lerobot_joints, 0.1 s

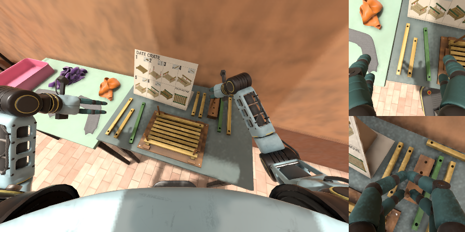R joints 25 25 -20 99 24 -81 105, 592 -228 982, 54 6 -84, 13 -99 1, 0, tips 19 -6 130, 19 6 130, -19 11 131, -19 -10 131. L joints -9 39 27 135 51 -95 95, 432 360 1082, 56 -9 -82, -15 -99 0, 112, tips 19 66 131, 19 -66 131, -19 -66 131, -19 66 131. Torso joints 801. Base. Head 0 57. Camera 123 1 1488, 54 0 -84, 0 -100 0
{"right_j1.pos": 24.6, "right_j2.pos": 25.2, "right_j3.pos": -19.9, "right_j4.pos": 99.2, "right_j5.pos": 23.8, "right_j6.pos": -81.1, "right_j7.pos": 105.1, "right_grip.pos": 0, "right_thumb_x.pos": 18.6, "right_thumb_y.pos": -5.7, "right_thumb_z.pos": 130.3, "right_index_x.pos": 18.6, "right_index_y.pos": 6.3, "right_index_z.pos": 130.3, "right_middle_x.pos": -18.6, "right_middle_y.pos": 11.0, "right_middle_z.pos": 131.3, "right_ring_x.pos": -18.6, "right_ring_y.pos": -10.2, "right_ring_z.pos": 131.1, "left_j1.pos": -9.5, "left_j2.pos": 39.1, "left_j3.pos": 26.7, "left_j4.pos": 134.9, "left_j5.pos": 50.9, "left_j6.pos": -94.5, "left_j7.pos": 94.7, "left_grip.pos": 100, "left_thumb_x.pos": 18.6, "left_thumb_y.pos": 66.0, "left_thumb_z.pos": 131.1, "left_index_x.pos": 18.6, "left_index_y.pos": -66.1, "left_index_z.pos": 131.0, "left_middle_x.pos": -18.6, "left_middle_y.pos": -66.1, "left_middle_z.pos": 131.0, "left_ring_x.pos": -18.6, "left_ring_y.pos": 66.0, "left_ring_z.pos": 131.1, "t1.pos": 801.2, "forward.pos": 0.0, "left.pos": 0.0, "turn_left.pos": 0.0, "pan.pos": -0.1, "tilt.pos": 57.4}

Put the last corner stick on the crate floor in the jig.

{"right_j1.pos": 15.8, "right_j2.pos": 27.0, "right_j3.pos": -21.3, "right_j4.pos": 113.5, "right_j5.pos": 22.1, "right_j6.pos": -84.9, "right_j7.pos": 109.2, "right_grip.pos": 0, "right_thumb_x.pos": 18.6, "right_thumb_y.pos": -1.6, "right_thumb_z.pos": 128.4, "right_index_x.pos": 18.6, "right_index_y.pos": -1.3, "right_index_z.pos": 126.7, "right_middle_x.pos": -18.6, "right_middle_y.pos": -0.6, "right_middle_z.pos": 126.5, "right_ring_x.pos": -18.6, "right_ring_y.pos": 0.4, "right_ring_z.pos": 126.8, "left_j1.pos": -9.5, "left_j2.pos": 39.1, "left_j3.pos": 26.6, "left_j4.pos": 134.9, "left_j5.pos": 50.8, "left_j6.pos": -94.5, "left_j7.pos": 94.7, "left_grip.pos": 100, "left_thumb_x.pos": 18.6, "left_thumb_y.pos": 66.1, "left_thumb_z.pos": 131.0, "left_index_x.pos": 18.6, "left_index_y.pos": -66.2, "left_index_z.pos": 131.0, "left_middle_x.pos": -18.6, "left_middle_y.pos": -66.2, "left_middle_z.pos": 131.0, "left_ring_x.pos": -18.6, "left_ring_y.pos": 66.2, "left_ring_z.pos": 131.0, "t1.pos": 801.4, "forward.pos": 0.0, "left.pos": 0.0, "turn_left.pos": 0.0, "pan.pos": -0.1, "tilt.pos": 57.4}
